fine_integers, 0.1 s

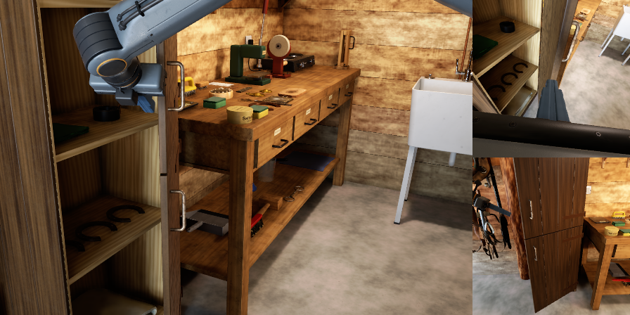R 525 594 1091, 77 -36 -53, -42 -91 1, 0. Camera -436 739 1306, 89 -32 -32, -33 -94 3
52527,59422,109136,25168,-5467,13903,0

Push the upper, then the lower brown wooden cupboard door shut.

55257,62403,108178,24876,-5610,14360,40
